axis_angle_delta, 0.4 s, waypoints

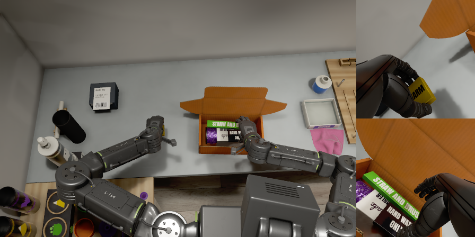R 492 -26 927, 23 12 -97, 97 8 24, 69, tips 12 -2 104, 18 81 105, 3 80 105, -10 81 102, -23 81 89. L 490 291 942, 10 0 -99, -99 0 -10, 40, tips 12 -8 105, 18 -62 105, 3 -61 105, -11 -61 102, -23 -57 92. Base. Camera -1 148 2113, 42 6 -91, 4 -100 -5

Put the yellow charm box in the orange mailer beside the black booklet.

right position: -1.4 -7.4 0.4; rotation: -0.09 0.07 0.99 15.2; gripper: 6.9; thumb: 0.0 0.0 0.1; index: 0.0 0.1 0.0; middle: 0.0 0.0 0.0; ring: 0.0 0.0 0.0; little: 0.0 0.0 0.0
left position: 0.0 -4.1 -0.5; rotation: -0.63 -0.43 -0.64 1.5; gripper: 2.5; thumb: 0.0 -1.4 -0.1; index: 0.0 0.6 -0.1; middle: 0.1 0.5 -0.1; ring: 0.0 0.1 0.0; little: 0.0 0.0 0.0
base: 0.0 0.0 0.0
